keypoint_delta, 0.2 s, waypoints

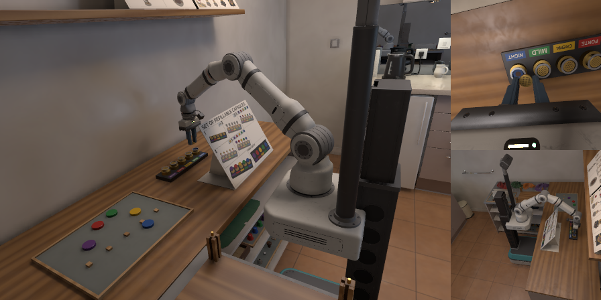R -209 526 1332, 0 100 -1, -58 -1 -81, 24. Base. Camera 625, -3 40 91, 100 8 0

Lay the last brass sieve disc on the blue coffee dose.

R504509515497500499505501506
